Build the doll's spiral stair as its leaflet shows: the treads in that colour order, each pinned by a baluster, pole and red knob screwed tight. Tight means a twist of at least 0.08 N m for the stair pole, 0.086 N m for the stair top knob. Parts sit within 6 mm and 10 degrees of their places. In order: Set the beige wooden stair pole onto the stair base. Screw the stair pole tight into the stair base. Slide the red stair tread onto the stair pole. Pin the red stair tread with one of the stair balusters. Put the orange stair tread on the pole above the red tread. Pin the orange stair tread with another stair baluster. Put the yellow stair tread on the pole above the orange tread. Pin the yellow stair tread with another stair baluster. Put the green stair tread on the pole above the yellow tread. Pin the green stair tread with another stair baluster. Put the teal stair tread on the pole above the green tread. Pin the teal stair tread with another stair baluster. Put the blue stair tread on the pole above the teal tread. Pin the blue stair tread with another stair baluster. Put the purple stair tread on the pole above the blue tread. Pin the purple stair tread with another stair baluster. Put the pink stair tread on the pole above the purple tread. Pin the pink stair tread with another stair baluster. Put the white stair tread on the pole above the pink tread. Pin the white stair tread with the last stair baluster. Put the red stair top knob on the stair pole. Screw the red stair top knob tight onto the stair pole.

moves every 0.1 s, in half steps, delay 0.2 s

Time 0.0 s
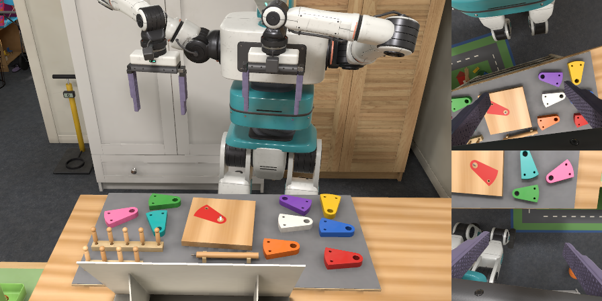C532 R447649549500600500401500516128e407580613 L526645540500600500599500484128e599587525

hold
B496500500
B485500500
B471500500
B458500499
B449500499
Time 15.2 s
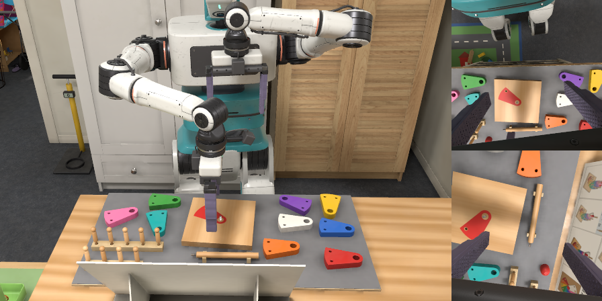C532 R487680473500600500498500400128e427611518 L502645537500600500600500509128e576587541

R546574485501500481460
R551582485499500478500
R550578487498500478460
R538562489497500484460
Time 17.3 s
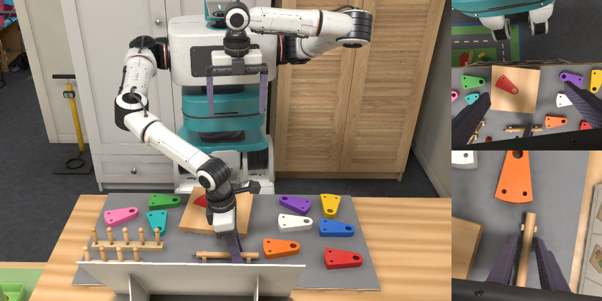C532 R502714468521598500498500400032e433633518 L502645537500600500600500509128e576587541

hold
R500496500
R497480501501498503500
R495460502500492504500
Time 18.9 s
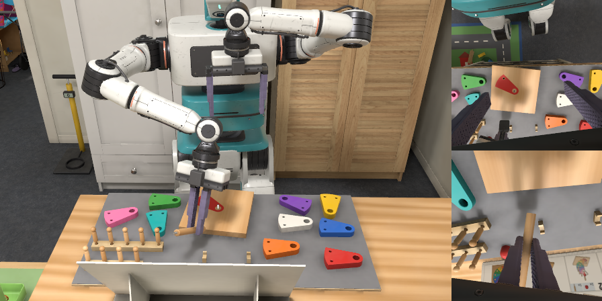C532 R473698474486590459594500467014e414611520 L502645537499600500600501509128e576587541

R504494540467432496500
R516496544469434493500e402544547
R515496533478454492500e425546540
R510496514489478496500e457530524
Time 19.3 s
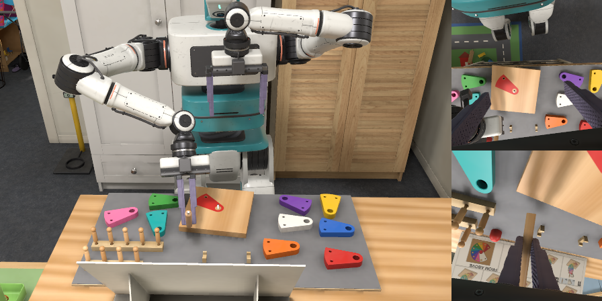C532 R471697482513575435598500519014e395611527 L502645537499600500600501509128e576587541

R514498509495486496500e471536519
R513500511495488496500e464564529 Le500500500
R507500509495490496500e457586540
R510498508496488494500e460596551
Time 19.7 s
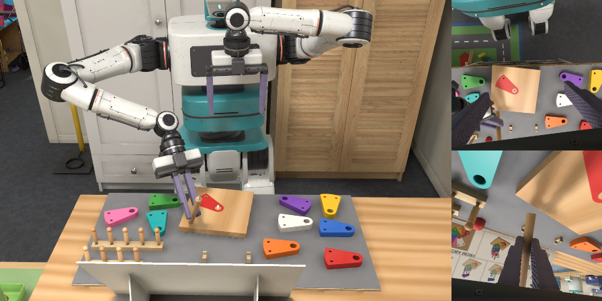C532 R474696487532567433591499542014e384620533 L502645537499600500600501509128e576587541

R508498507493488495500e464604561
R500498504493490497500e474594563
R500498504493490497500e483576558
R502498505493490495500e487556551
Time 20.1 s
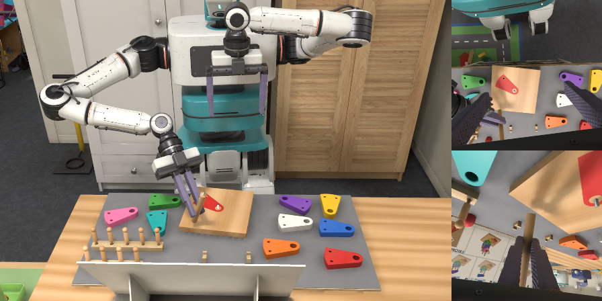C532 R476696489540563434587498550014e375640544 L502645537499600500600501509128e576587541

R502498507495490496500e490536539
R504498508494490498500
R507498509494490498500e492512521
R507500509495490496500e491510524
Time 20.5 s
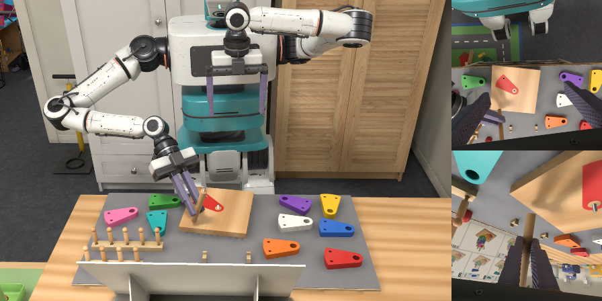C532 R475695490546560434582499557014e372653555 L502645537500600500600500509128e576587541

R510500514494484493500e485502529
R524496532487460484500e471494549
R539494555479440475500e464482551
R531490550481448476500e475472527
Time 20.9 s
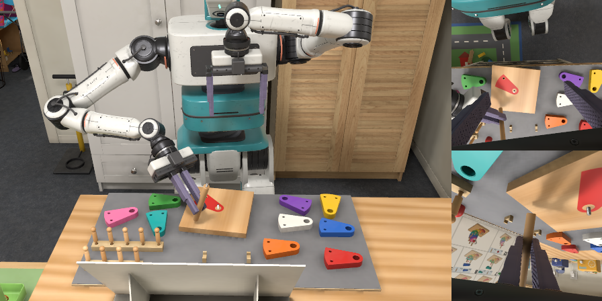C532 R477695493554555436577500564014e370654560 L502645537500600500600500509128e576587541

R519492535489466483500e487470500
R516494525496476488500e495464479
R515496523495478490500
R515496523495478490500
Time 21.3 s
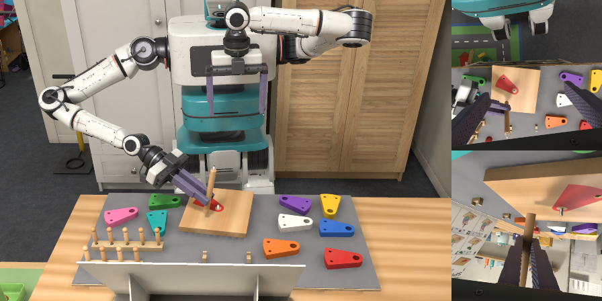C532 R484694502581538455549500587014e364650566 L502645537500600500600500509128e576587541

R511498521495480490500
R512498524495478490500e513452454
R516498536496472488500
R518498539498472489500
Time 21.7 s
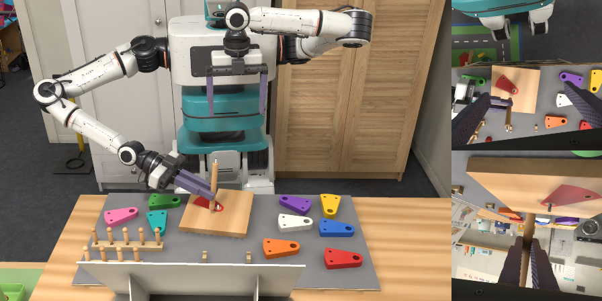C532 R487693507590529468534500594014e365640558 L502645537500600500600500509128e576587541

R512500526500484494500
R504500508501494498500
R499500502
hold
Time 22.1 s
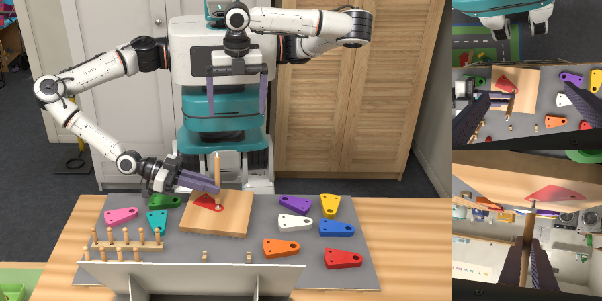C532 R490692514596522483517500598014e369634550 L502645537500600500600500509128e576587541

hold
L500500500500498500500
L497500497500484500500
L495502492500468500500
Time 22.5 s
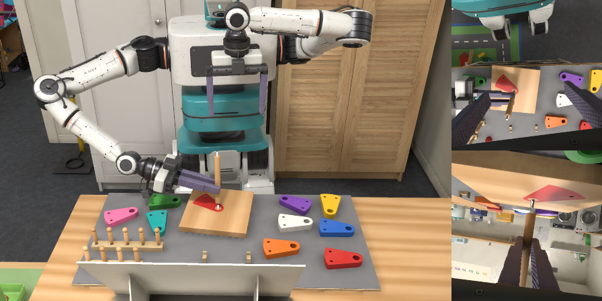C532 R490692514596521484516500599014e369634550 L502645537500600500600500510128e576587541

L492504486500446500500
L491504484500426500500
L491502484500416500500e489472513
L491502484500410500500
